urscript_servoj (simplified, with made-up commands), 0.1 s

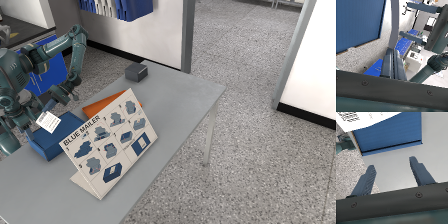R joints 116 28 -104 85 -68 91 -37, 498 -128 151, 0 0 -100, 100 1 0, 66. L joints 127 37 -134 106 19 35 -10, 447 7 171, 0 -92 -40, 0 -40 92, 0. Torso joints 253. Base. Camera 1485 -365 964, -46 60 -66, 79 61 0
right: servoj([2.0193, 0.4946, -1.8138, 1.4791, -1.1815, 1.5859, -0.6389])
right: rq_move(101)
left: servoj([2.2179, 0.6466, -2.3437, 1.8478, 0.3307, 0.6065, -0.1766])
left: rq_move(255)
set_torso([0.253])
set_base([0.000, 0.000, 0.0000])

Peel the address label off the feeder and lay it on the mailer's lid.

right: servoj([1.9901, 0.3872, -1.8050, 1.4391, -1.1812, 1.5554, -0.5686])
left: servoj([2.0899, 0.6560, -2.2925, 1.8408, 0.2708, 0.5614, -0.2102])
set_base([0.000, 0.000, 0.0001])
